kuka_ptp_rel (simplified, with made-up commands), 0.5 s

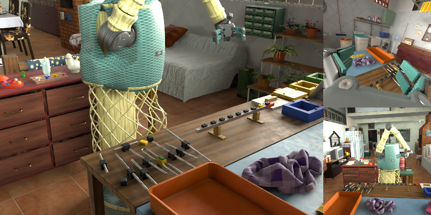R joints 151 -11 42 119 93 98 157, 632 -38 405, 57 -82 -10, -82 -55 -13, 112. Torso joints 636. Base. Camera 1305 -1571 706, -53 76 -37, 82 57 0

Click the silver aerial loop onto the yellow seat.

SET_base({forward 0.0, left 0.0, turn_left -14.33})
